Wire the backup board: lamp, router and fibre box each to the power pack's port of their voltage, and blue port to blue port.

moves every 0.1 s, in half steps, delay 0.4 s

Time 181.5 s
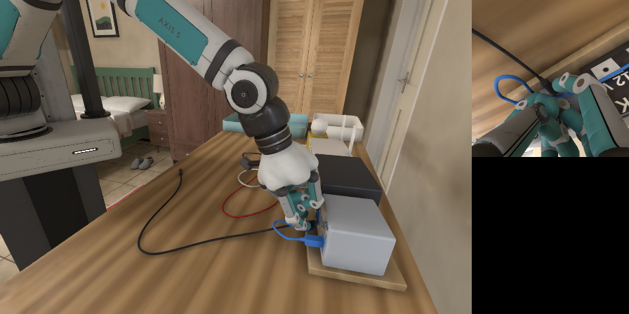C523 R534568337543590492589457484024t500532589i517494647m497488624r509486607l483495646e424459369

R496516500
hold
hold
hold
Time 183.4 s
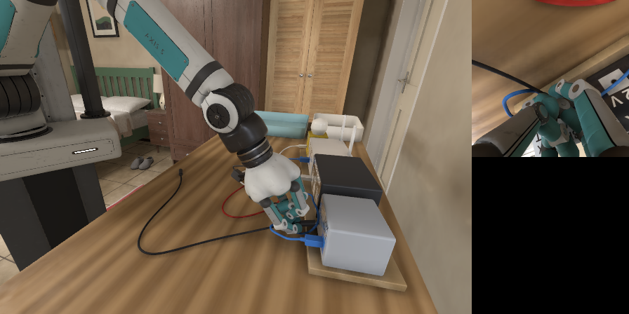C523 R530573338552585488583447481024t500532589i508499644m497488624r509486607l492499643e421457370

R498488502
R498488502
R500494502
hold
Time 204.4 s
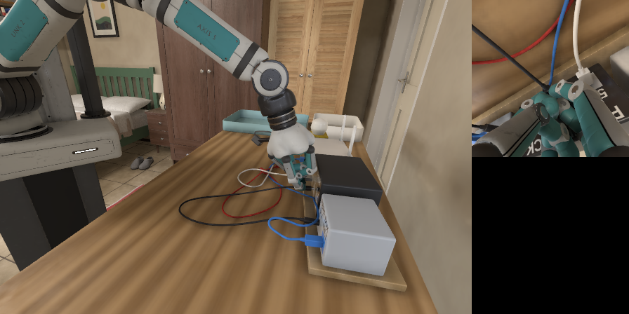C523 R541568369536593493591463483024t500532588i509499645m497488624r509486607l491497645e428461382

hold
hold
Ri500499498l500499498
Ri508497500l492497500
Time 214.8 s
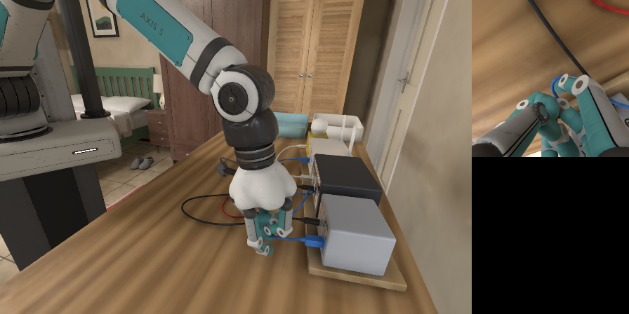C523 R515573327521598495595479478025t500532589i516497647m497488624r509486607l484495646e422460364

R478500502
hold
R500498500
hold
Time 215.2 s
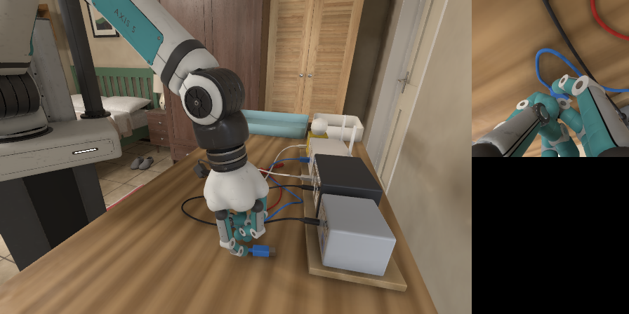C523 R505574328521598495595479478024t500532588i515496647m497488624r509487607l484495646e417454365

Ri502499500l498499500
hold
hold
hold
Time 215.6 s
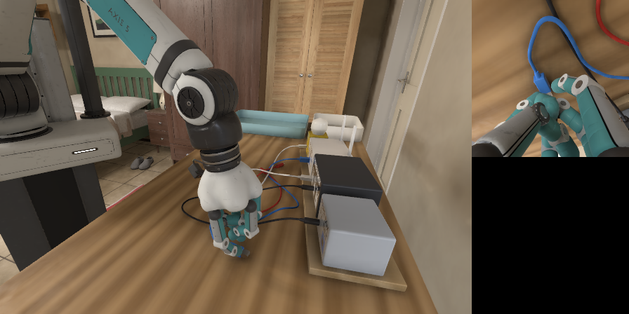C523 R503575328520598495595479478024t500532589i515495646m497488624r509486607l484495646e415453365

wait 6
R490498503497512490500
R484498504494522481500
R482496504492526477500
R484494502490526479500
R488496503492524481500
R490498503494518483500
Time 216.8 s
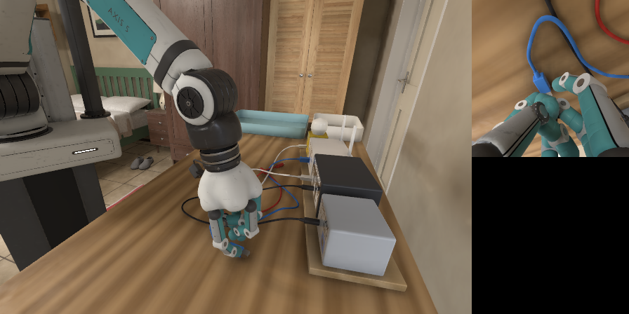C523 R503575328522597494594477476024t500532589i517494646m497488624r509486607l483494646e414452365

R490502503497512488500
R490504503497508492500
R492508501
R494512501
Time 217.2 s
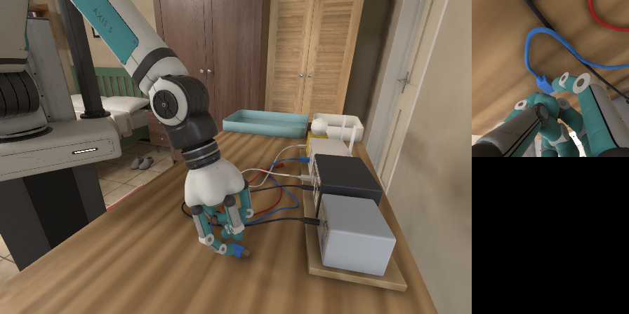C523 R501574328535592482583461461024t500532588i517494646m497488624r509486607l483494646e409447369

R496510500
R498502500
hold
hold
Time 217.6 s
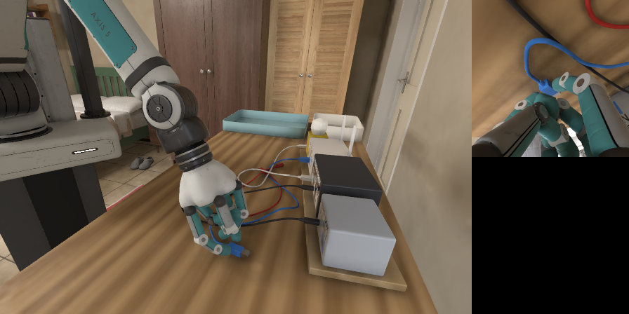C523 R500575329540589478578455457025t500532589i517494646m497488624r509486607l483494646e408446370

hold
Ri492503499l508503499
hold
Ri494502500l507502500
Ri492502499l509502499
Ri491501499l509501499
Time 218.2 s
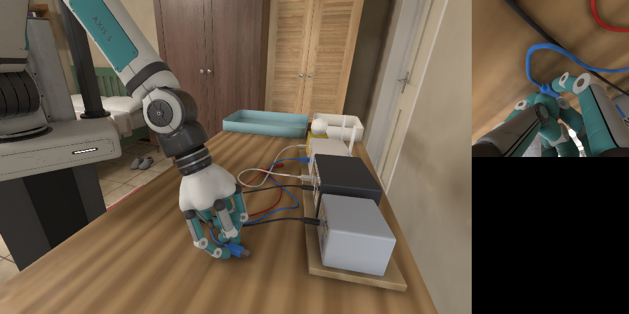C523 R499577329539589478578455457024t500532589i517494646m497488624r509486607l483495646e409447369

Ri490501498l510500498
Ri486501495l514500494
Ri484501491l516500491
Ri487499493l514498493
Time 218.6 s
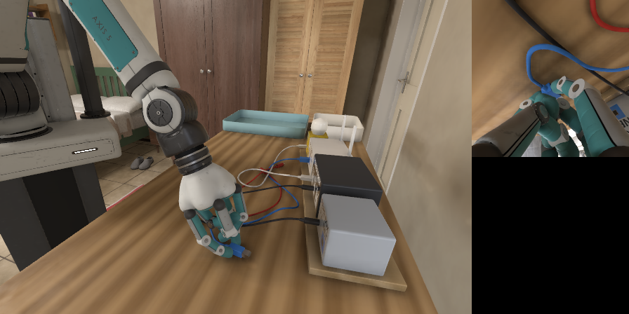C523 R499577329540589478578455457024t500532589i514497649m497488624r509486607l487497649e409447370

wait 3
R496484500500498500500
R498464502500496500500
R516446502500488500500
R538442502500482500500
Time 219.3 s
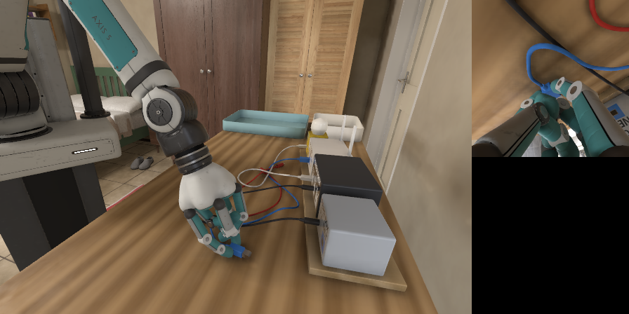C523 R499576329540589478578455457024t500532589i513496649m497488624r509486607l487496649e409447370

R556450498500480500500
R564466497500480500500
R562482496500482500500
R556492496500486498500
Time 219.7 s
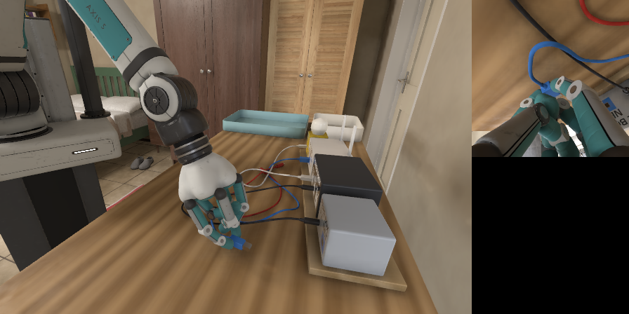C523 R500572329540589479579455458024t500532588i513495650m497488624r509487607l487495649e406445371

R546500495500488498500
R536506496500488500500
R524508496500490500500
R514508497500494498500
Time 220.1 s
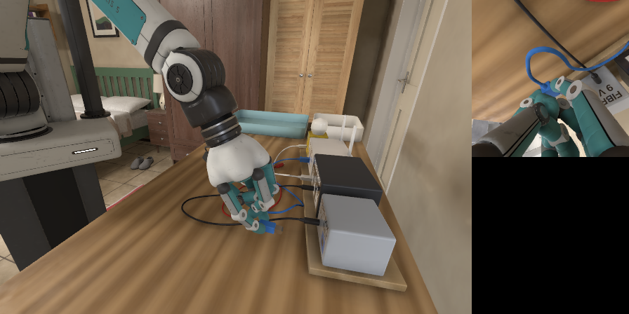C523 R514563329542589485585455472024t500532589i513495650m497488624r509486607l487495649e410448369

hold
R500500500
hold
hold
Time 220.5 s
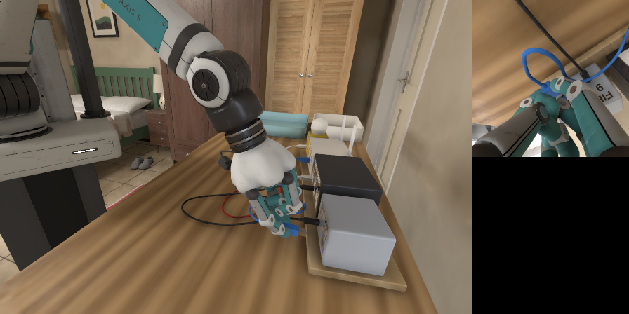C523 R522564328543590489587455478024t500532589i513495650m497488624r509486607l487495650e416453367

R480490504
R460482506
R438480506
R422486508
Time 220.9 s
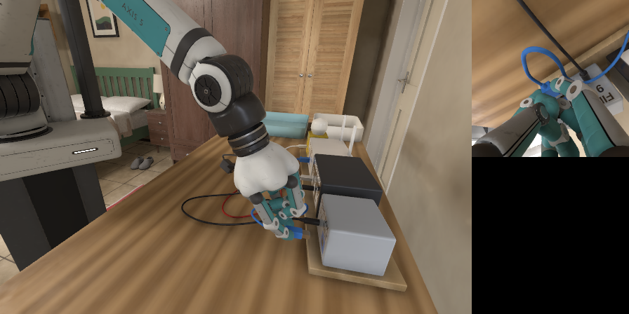C523 R524565327544589489587455480024t500532589i513495650m497488624r509486607l487495650e417453367

R418498504
R421514498
R437532494
R457542492
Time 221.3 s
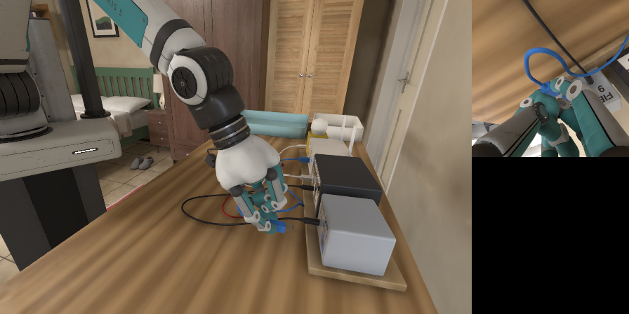C523 R515562329544589489587454480024t500532589i513495650m497488624r509486607l487495650e411449368

R481544492
R497540494
R506532495
R506520497
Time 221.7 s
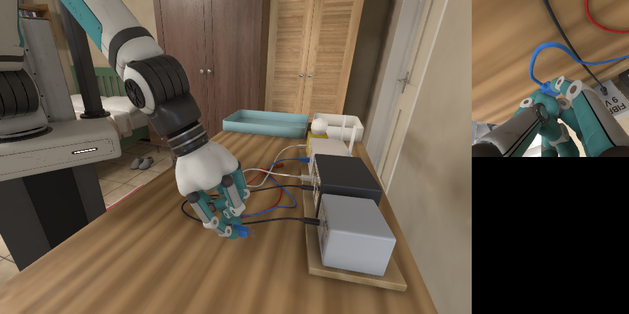C523 R501565328544589489587454480024t500532588i513495650m497488624r509487607l488495650e403444369

R502510500
hold
R498498500
hold
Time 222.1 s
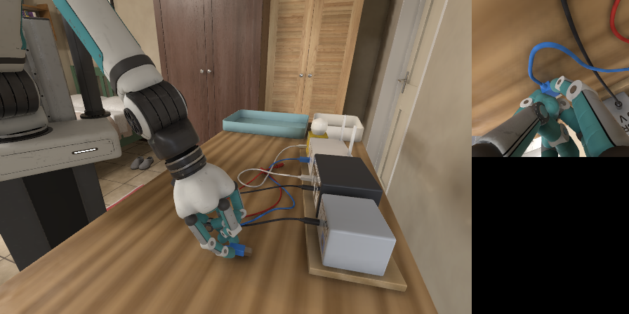C523 R500575327544589489587455480025t500532589i513495650m497488624r509486607l488495650e407447366

Ri505499500l495499500
Ri509499500l491500500
Ri509500500l490501500
Ri509499500l491499500
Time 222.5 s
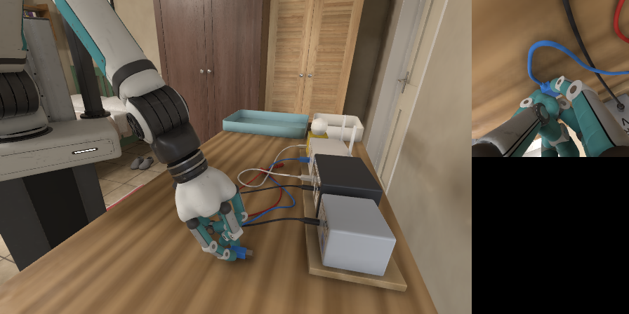C523 R500576327544589489587455480024t500532588i513495650m497488624r509487607l488495649e408447366

Ri499500497l500499497
Ri496500497l504499497
Ri495500498
hold
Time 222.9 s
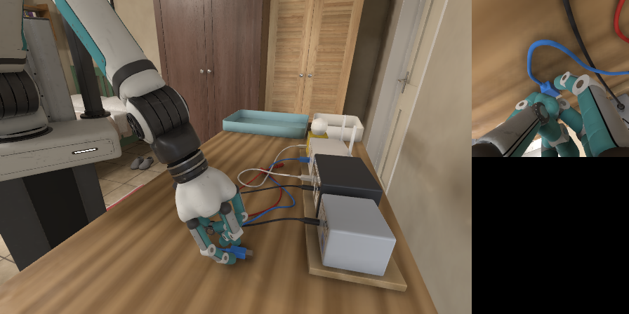C523 R500576327544589489587455480024t500532589i520494649m497488624r509486607l481495649e408448366

hold
hold
R501480510
R505464526500496500500
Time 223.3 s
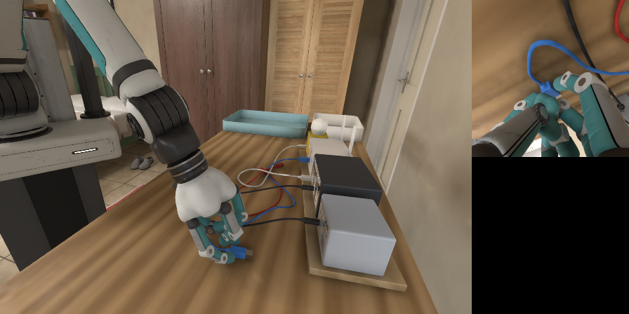C523 R500576327544589489587455480024t500532588i518494647m497488624r509487607l482494646e408448366

R512456553500484502500
R518460577498472504500
R526466594499468506500
R527472604501468506500
R527478608500470504500
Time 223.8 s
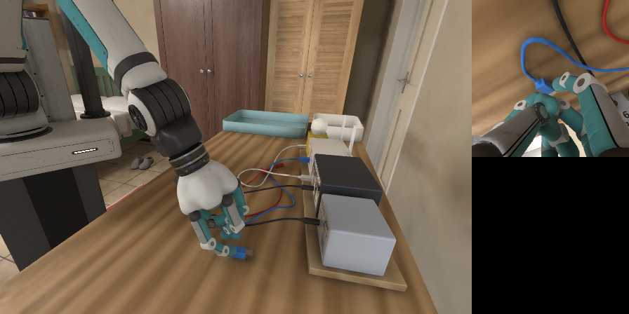C523 R501572329544589490587455481024t500532589i518494647m497488624r509486607l482494646e407446368

R527484608500472504500
R527488608500472504500
R529490606500472504500
R526492600500472504500
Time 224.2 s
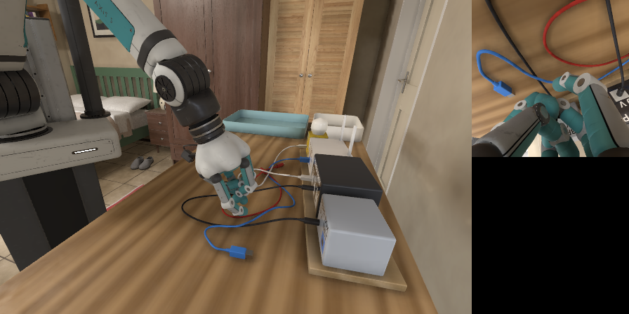C523 R506566348542591499591458500024t500532588i518494647m497488624r509487607l482494646e405444374

R524496592500474504500
R518500579500474502500
R515500567500476502500
R512502553500476504500
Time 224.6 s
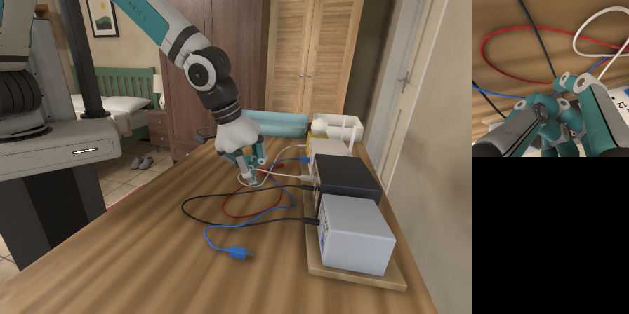C523 R513563372538592506590461520024t500532589i518494647m497488624r509486607l482494646e408444381

R510504539500476504500
R506504523500480502500
R501504512502484502500
hold
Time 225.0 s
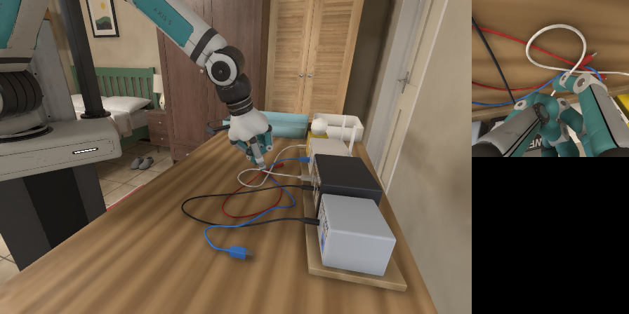C523 R517563389534593513586464537024t500532588i518494647m497488624r509487607l482494646e412446386

hold
hold
hold
hold
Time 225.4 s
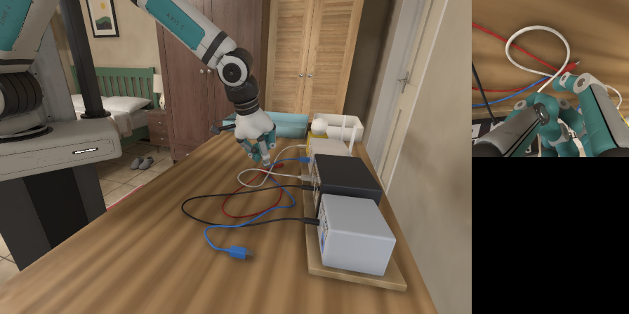C523 R519565395529594518580466549024t500532589i518494647m497488624r509486607l482494646e416449387

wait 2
Ri498501500l491497499
Rl492497499
Rl491497499
Rl489496501
Rl487496501
Rl487496501
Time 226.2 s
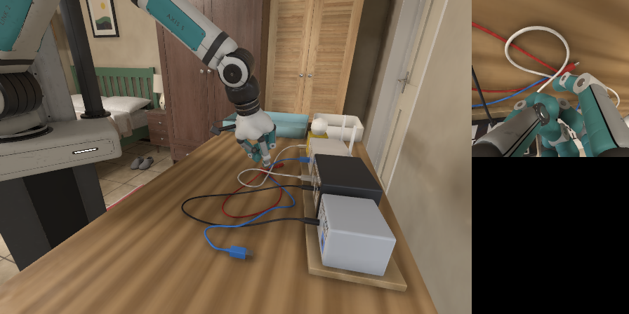C523 R519565395529594519580466550024t500532588i517494647m497488624r509487607l481494646e416449387

Rl490497501
hold
Rl497499500
hold
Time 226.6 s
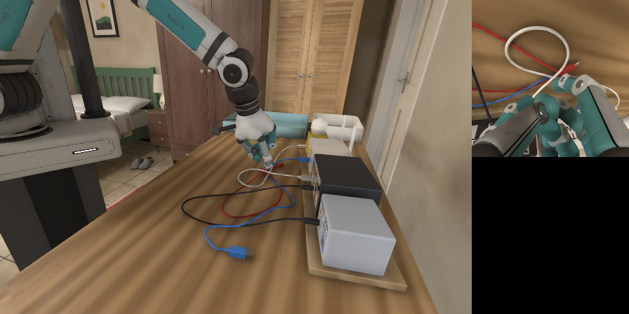C523 R519565395529594519580466550025t500532589i516495647m497488624r509486607l467489646e416449387

hold
R497486506492512499500
R497476514486524499500
R505472528484530498500
R516476535484530498500
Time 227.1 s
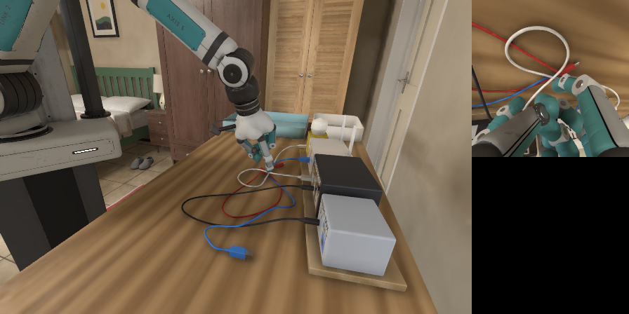C523 R519565395529594519580466550024t500532588i516495647m497488624r509487607l458486647e416449387

R527480543484530498500
R535486547484532498500
R539492548484532498500
R541496548484532498500
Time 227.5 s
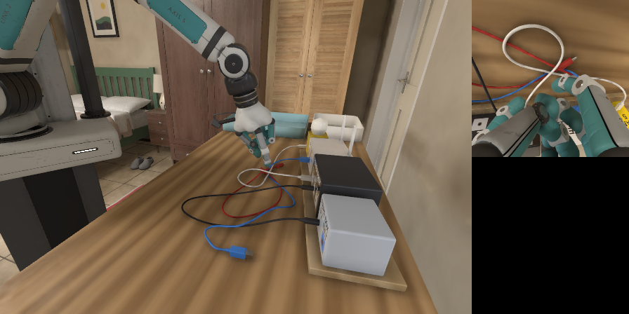C523 R520561398531595507586469540025t500532589i516495647m497488624r509486607l457486647e414447391

R543500548483532496500
R541506544485530495500
R536510536486528497500
R529510525488524497500
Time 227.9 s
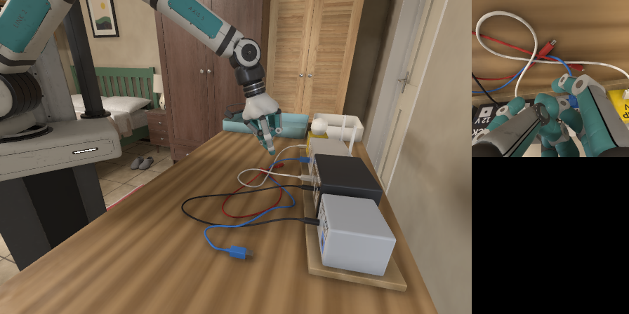C523 R527558407532594488593472524024t500532588i516495647m497488624r509487607l457486647e418452399

R520510516492518497500
R513510511494512499500
R511514505
R510516503
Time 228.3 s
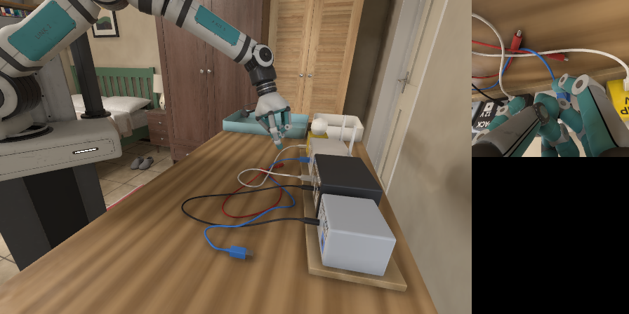C523 R536560416529591471596472506025t500532589i516495647m497488624r509486607l457486647e428463408

hold
hold
hold
R498498500
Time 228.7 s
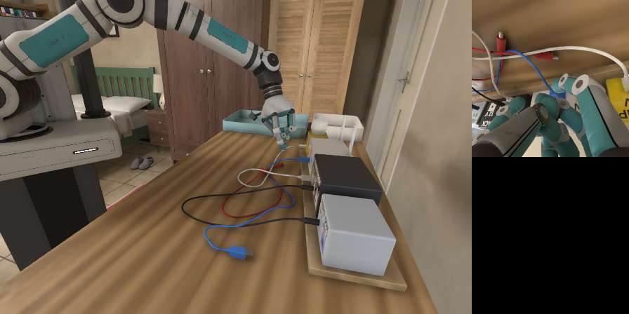C523 R540562418526589464596471498024t500532588i516495647m497488624r509487607l457486647e432471412

R498502500
R488516497
R479530494
R479536496
